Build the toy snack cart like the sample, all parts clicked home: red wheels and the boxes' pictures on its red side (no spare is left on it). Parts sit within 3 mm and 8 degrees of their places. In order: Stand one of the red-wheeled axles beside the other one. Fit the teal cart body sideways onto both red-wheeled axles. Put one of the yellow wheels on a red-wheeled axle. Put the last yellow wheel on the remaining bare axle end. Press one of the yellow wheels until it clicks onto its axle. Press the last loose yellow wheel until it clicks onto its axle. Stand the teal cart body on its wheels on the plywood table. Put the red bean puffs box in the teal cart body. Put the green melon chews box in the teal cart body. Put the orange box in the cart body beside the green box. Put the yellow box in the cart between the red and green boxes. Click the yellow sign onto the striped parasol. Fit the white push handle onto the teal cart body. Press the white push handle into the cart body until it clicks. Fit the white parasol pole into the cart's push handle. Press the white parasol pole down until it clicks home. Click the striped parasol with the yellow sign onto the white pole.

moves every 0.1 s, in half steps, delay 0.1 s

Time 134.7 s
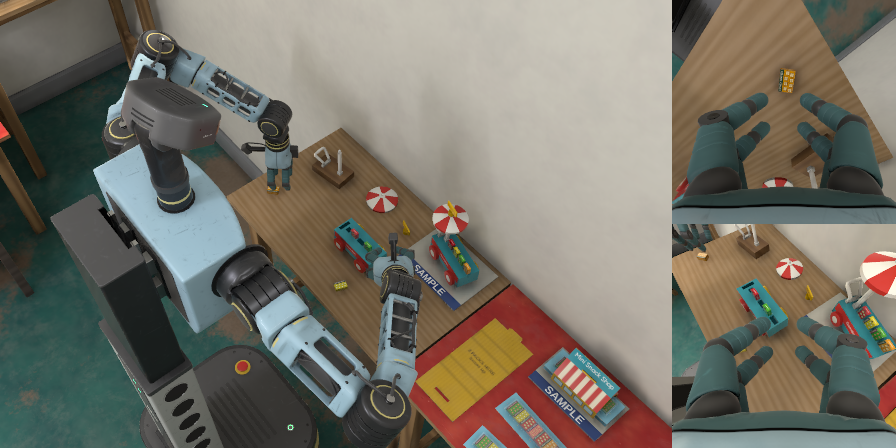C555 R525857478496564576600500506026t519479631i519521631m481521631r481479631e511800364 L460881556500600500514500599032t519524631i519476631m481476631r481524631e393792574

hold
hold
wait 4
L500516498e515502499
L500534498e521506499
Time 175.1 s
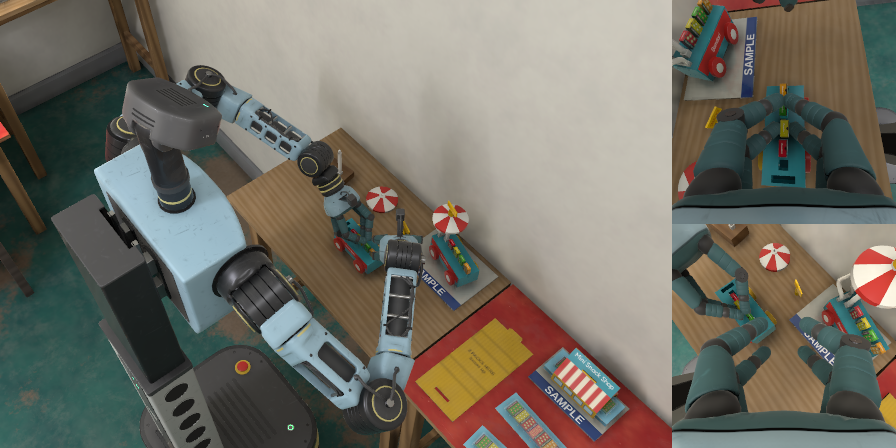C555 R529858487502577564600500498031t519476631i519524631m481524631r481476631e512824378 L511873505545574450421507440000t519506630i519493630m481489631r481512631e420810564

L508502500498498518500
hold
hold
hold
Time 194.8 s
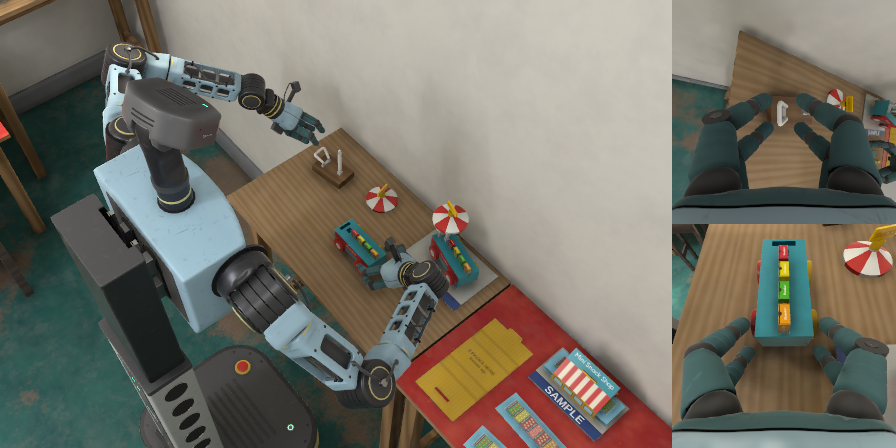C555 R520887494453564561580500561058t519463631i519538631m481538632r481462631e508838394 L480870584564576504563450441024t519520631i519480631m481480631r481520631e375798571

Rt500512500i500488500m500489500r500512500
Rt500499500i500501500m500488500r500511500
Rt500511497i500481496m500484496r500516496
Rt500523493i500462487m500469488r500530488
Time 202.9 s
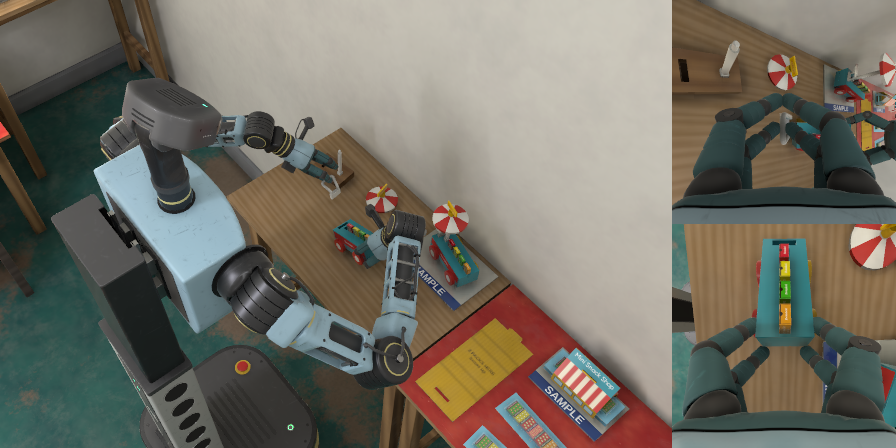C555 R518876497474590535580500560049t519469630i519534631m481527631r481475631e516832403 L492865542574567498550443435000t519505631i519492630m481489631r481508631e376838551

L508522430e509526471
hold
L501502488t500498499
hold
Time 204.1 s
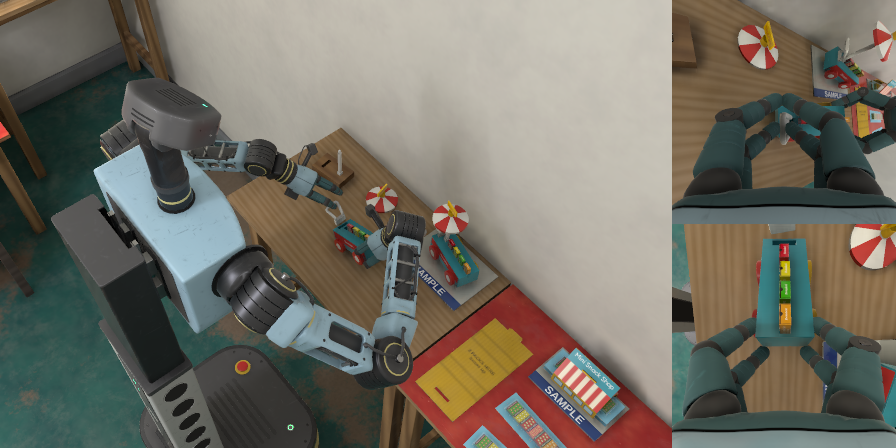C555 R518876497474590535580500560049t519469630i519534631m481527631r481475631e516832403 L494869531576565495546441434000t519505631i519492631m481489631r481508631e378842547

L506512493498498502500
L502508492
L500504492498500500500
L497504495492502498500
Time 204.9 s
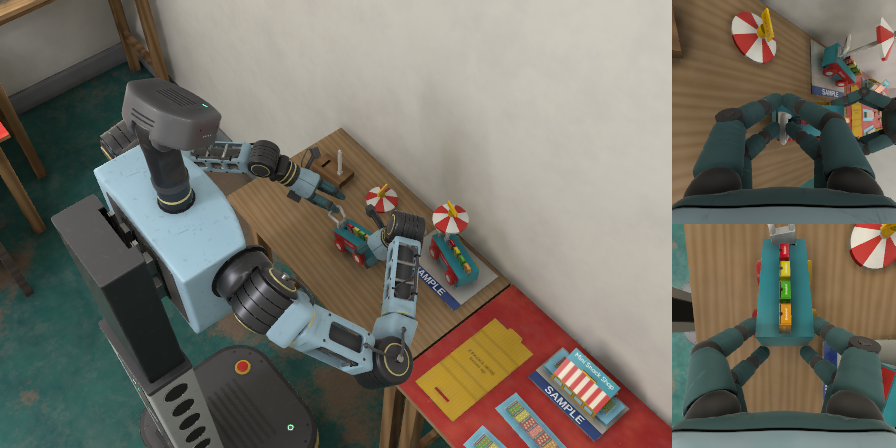C555 R518876497474590535580500560049t519469630i519534631m481527631r481475631e516832403 L495873530577562485543433440000t519505631i519492631m481489631r481508631e377842547

L497512514473506492500
L497512512475506492500
L497514512477504493500
L500514510479504493500
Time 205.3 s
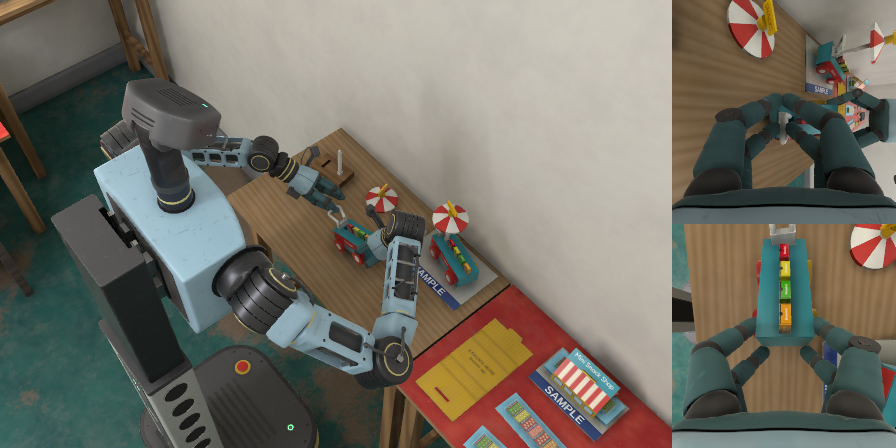C555 R518876497474590535580500560049t519469630i519534631m481527631r481475631e516832403 L495874532578557476539424448000t519505631i519492631m481489631r481508631e376839550

L500514510483502494500e501488515
L501510506489502495500
hold
hold
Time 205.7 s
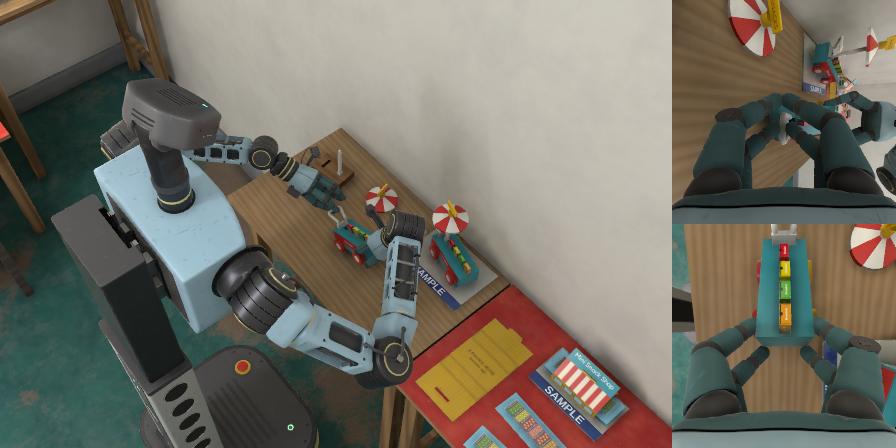C555 R518876497474590535580500560049t519469630i519534631m481527631r481475631e516832403 L496876533579553470536419454000t519505631i519492631m481489631r481508631e376837551

hold
hold
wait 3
L498504498t500500499i500502499m500504499r500496499
L500508498t500505500i500497499m500500499r500501499
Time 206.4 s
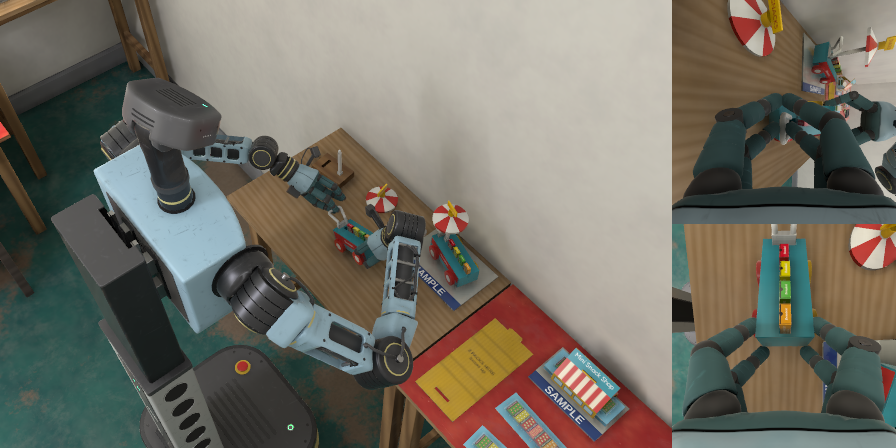C555 R518876497474590535580500560049t519469630i519534631m481527631r481475631e516832403 L496876533579553470536419454000t519505630i519492631m481489631r481509631e376837552

Lt500511500i500492500m500496500r500506500
L498502500t500512501i500491501m500495500r500508500
L492490508m500495500
L484482515t500504500
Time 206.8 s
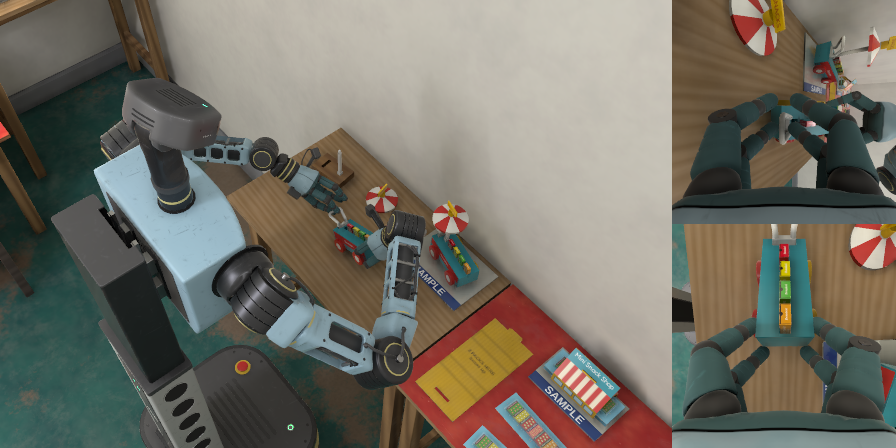C555 R518876497474590535580500560049t519469630i519534631m481527631r481475631e516832403 L496877533579553470536419454016t519516631i519484631m481485631r481515631e376837551

L486484515t500501500i500499500
L490490508
Lt500499500
hold
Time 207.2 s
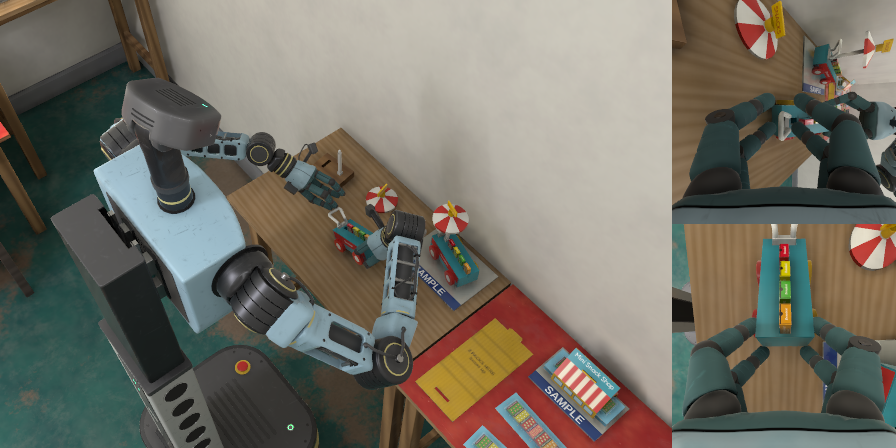C555 R518876497474590535580500560049t519469630i519534631m481527631r481475631e516832403 L494875535579553470536419454018t519517631i519483631m481483631r481517631e374836553

hold
L500498498508512494500t500495500i500505500m500504500r500495500
L500496498513524487500
L500496498521532480500t500495500m500504500
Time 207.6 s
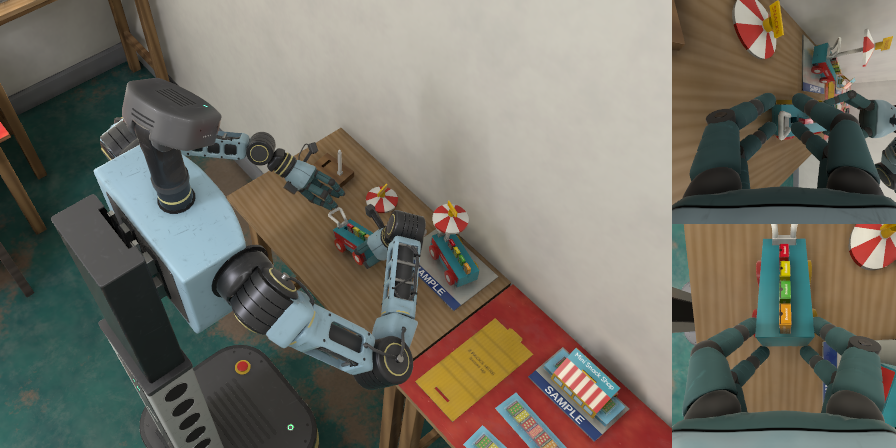C555 R518876497474590535580500560049t519469630i519534631m481527631r481475631e516832403 L494875535579552468532420450012t519514631i519486631m481485631r481514631e374835553

L500496498523536479500t500495500i500505500m500504500r500495500
L501496496523536479500t500495500i500505500m500504500r500495500
L501496496523538479500t500495500i500505500m500504500r500495500
L501496496523538479500t500495500i500505500m500504500r500495500
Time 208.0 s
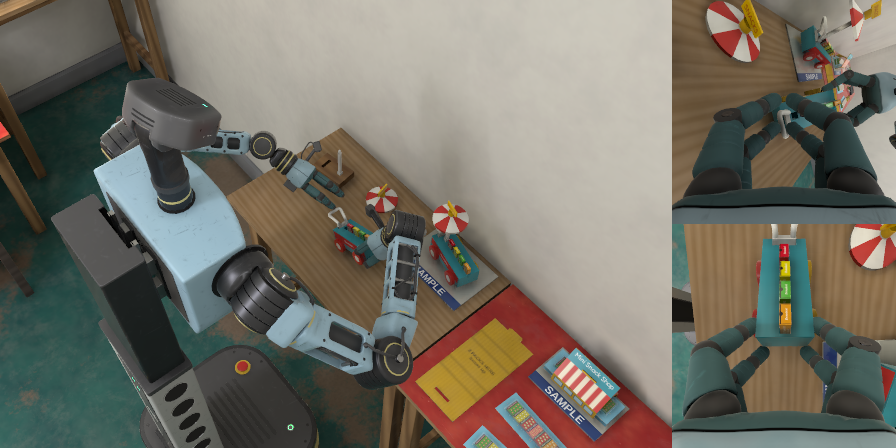C555 R518876497474590535580500560049t519469630i519534631m481527631r481475631e516832403 L494875535578547458511424435001t519508631i519491631m481490631r481509631e376835554

L501494496524538477500i500505500m500504500r500495500
L499494496524538477500m500504500
L499496496525538479500i500502499m500501499r500499499
L499496496525538479500t500495498i500507497m500505498r500494498
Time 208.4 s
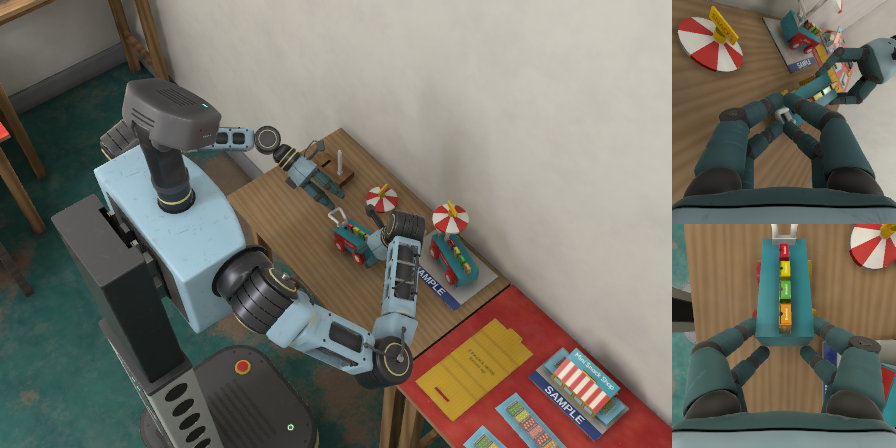C555 R518876497474590535580500560049t519469630i519534631m481527631r481475631e516832403 L494874534573544448487434426000t519506632i519493632m481492631r481506632e379837553

L499496496523538479500m500505498
L499496496523538479500r500494498
L499498494523536479500
L502502490518528484500m500505498
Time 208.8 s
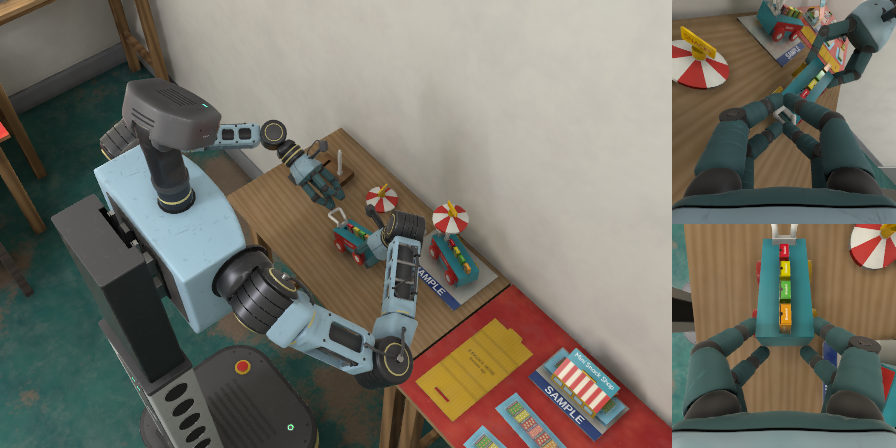C555 R518876497474590535580500560049t519469630i519534631m481527631r481475631e516832403 L494874533566543439464447423000t519505631i519493632m481492631r481505631e383838552

L505506485513520489500
L508512483t500496498i500506497
L510514482
L511516478
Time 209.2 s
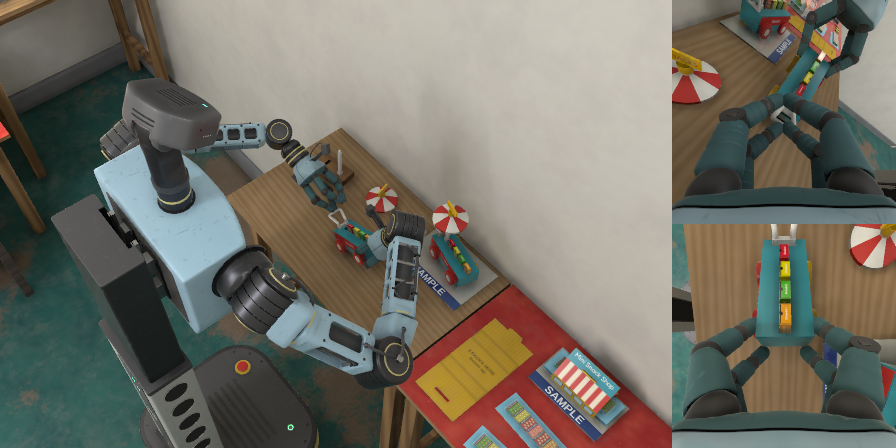C555 R518876496474590534580500560049t519468630i519534631m481527631r481475631e516832402 L495875532563543436455453424000t519505631i519493631m481493630r481506631e386839552

L514520476t500497498r500495497
L516522473i500505497r500494497
L517524471i500505498
L515522471t500497499i500505498m500501501
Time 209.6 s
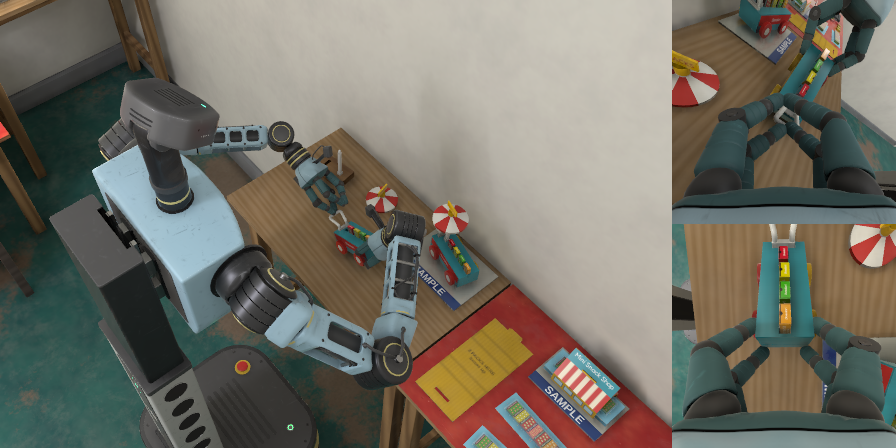C555 R518876496475591534580500560049t518468630i519533631m481527631r481475630e517832402 L496876531563544436455454424000t519505631i519493631m481497627r481509632e388840551

Ri500453478m500460479 Lm500500502
Li500505498
R494508509503500503500 L509520477498500500500
hold
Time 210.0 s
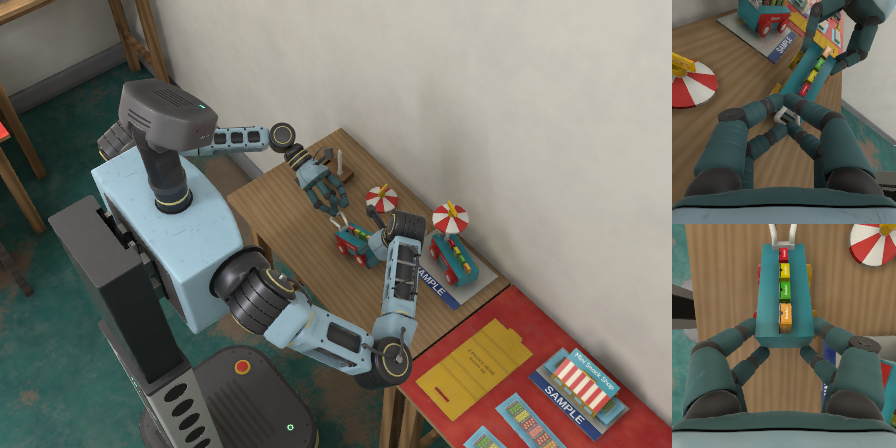C555 R519875495475591534580500560049t518468630i519533631m481527631r481475630e517832402 L497876530563544436455454424000t519506631i519493631m481497627r481509631e388840551

Lt500498499
Li500504498
hold
hold
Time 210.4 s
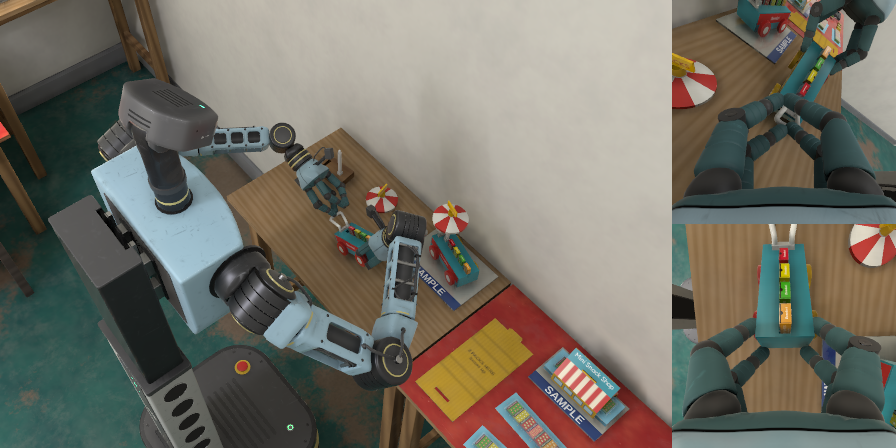C555 R519875495475591534580499561049t518468630i519533631m481527631r481475630e517832402 L497876530563544436455454424000t519506631i519493631m481497627r481509631e388840551

L503510488t500499499i500502499m500498503r500493498
L495502497t500507500i500495500m500491504r500501499
L488490509t500515500i500487500m500484504r500509499
L478480524t500516500i500484500m500482504r500512500
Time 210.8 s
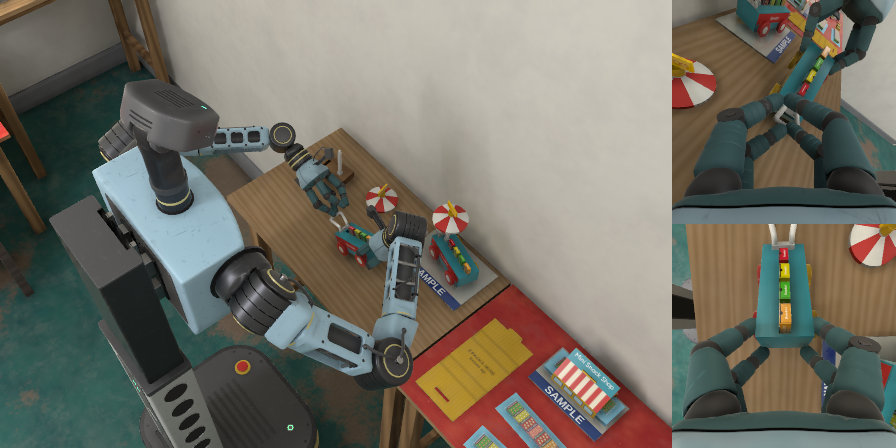C555 R519876495474590535579500561049t518468630i519533631m481527631r481475630e517832402 L496876530563544436455454424006t519512631i519489631m481494628r481510631e387840551

R492504506 L473462539502500500500t500511500i500488500m500481504r500513500
L469446546508500502500m500490501r500508500
L481428549519502506500t500501500i500498500m500497500r500503500
L493420548530504511500
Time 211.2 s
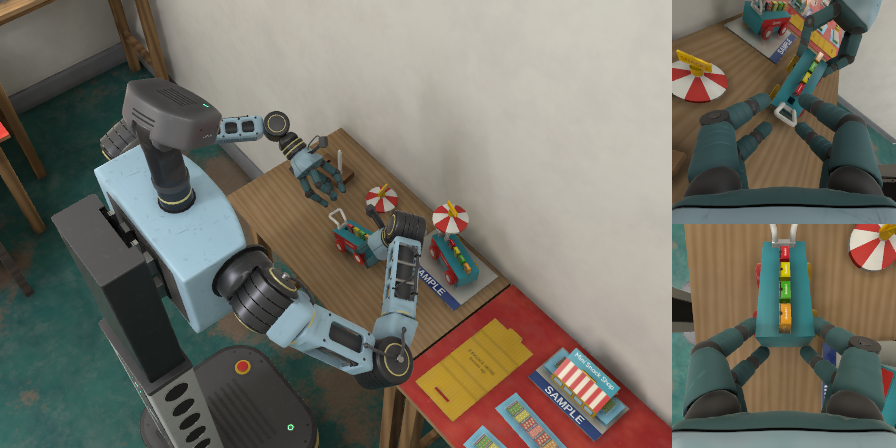C555 R518876497474590535580500560049t519469630i519534631m481527631r481475630e516832402 L492868537562547438455456422029t519523631i519478631m481478631r481522631e383836555

L505416550540506513500t500499500m500501500e519438551
L510420554544506516500i500501500r500499500
L515436563545506516500t500499500
L517454571545506516500
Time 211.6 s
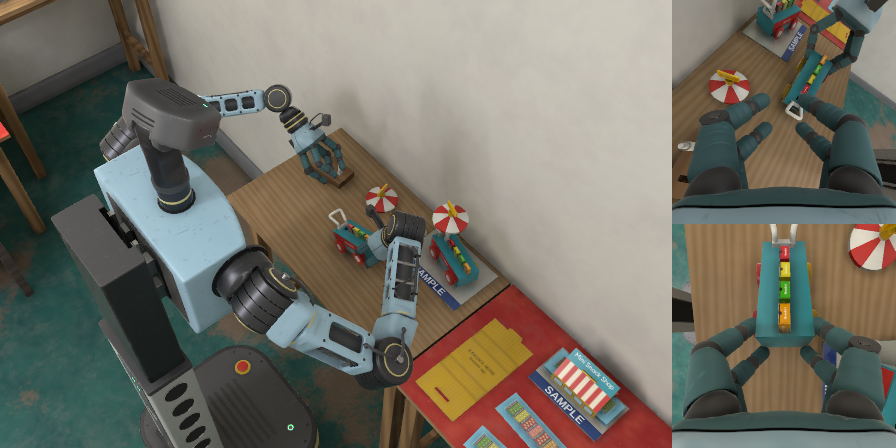C555 R518876497474590535580500560049t519469630i519534631m481527631r481475630e516832402 L494856546556565449455471415027t519522631i519478631m481478631r481521631e387826563

L519480580545506516500
L521500587547506517500
L522522585547506517500
L519534580545506516500
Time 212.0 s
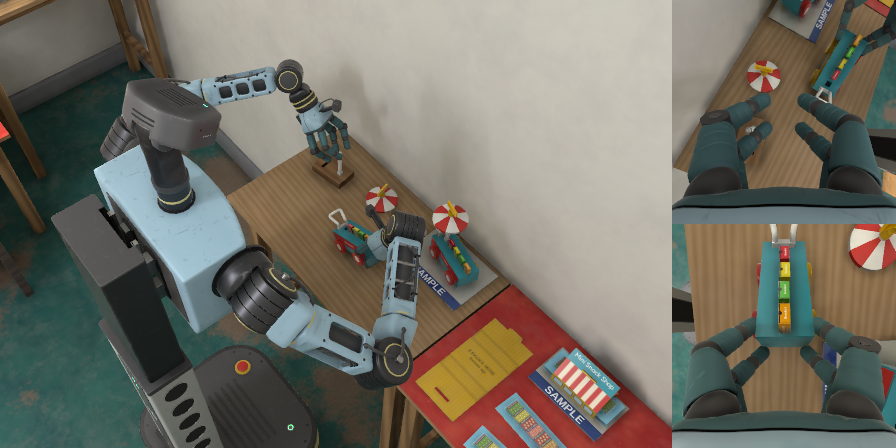C555 R518876497474590535580500560049t519469630i519534631m481527631r481475630e516832402 L497855560547581466454489412027t519521631i519479631m481479631r481521631e396821566

L512530556532504511500
L506518530
hold
hold
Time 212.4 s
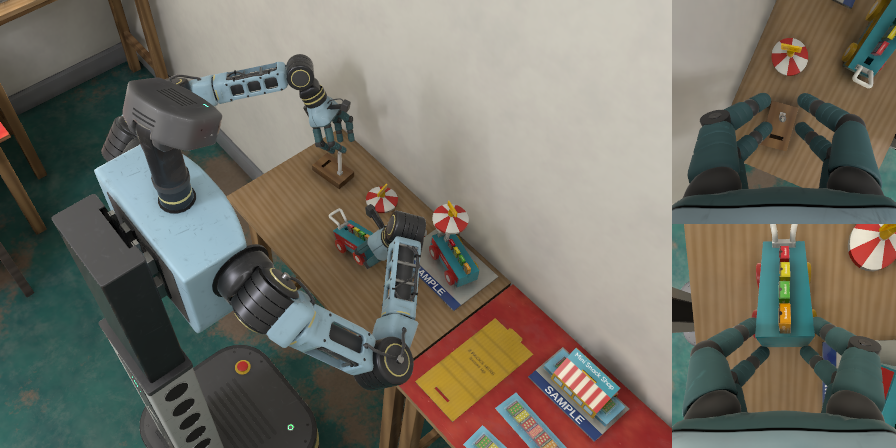C555 R518876497474590535580500560049t519469630i519534631m481527631r481475630e516832402 L499859568543587476453499412027t519521631i519479631m481479631r481521631e400819566

hold
hold
hold
hold
